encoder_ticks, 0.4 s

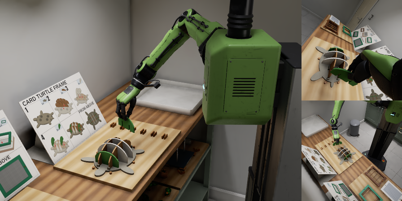R joints -51 98 87 24 64, 400 -482 163, 10 -4 -99, 77 63 6, 1, tips 15 39 124, 24 54 126, 6 55 125, -10 43 56. Torso joints 837. Base. Camera 272 973 872, 1 -92 -40, -100 -1 0
1466,3166,3034,2320,2781,1,15,39,124,24,54,126,6,55,125,-10,43,56,837,0,0,2048

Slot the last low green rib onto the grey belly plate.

1465,3250,3033,2466,2681,0,16,51,120,22,47,124,6,50,122,-10,43,56,838,0,0,2048
